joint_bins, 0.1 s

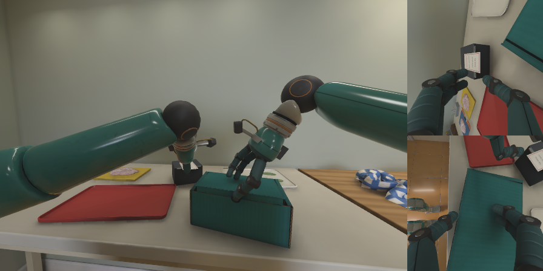R joints 61 34 -32 91 74 -86 51, 522 -40 111, 12 51 -85, 99 -1 14, 65, tips 0 -41 145, 12 38 146, -12 45 145. L joints 60 26 -41 94 4 -86 66, 644 107 131, 82 14 -55, -53 -16 -83, 26, tips 0 22 145, 12 -21 147, -12 -21 147. Torso joints 484. Base. Camera 200 8 255, 99 9 -9, 9 -100 0

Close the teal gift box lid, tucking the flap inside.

128 128 128 128 128 128 128 121 128 128 128 128 128 128 128 127 128 129 127 127 126 126 128 128 51 128 128 128 128 128 128 128 128 128 128 128 128 128
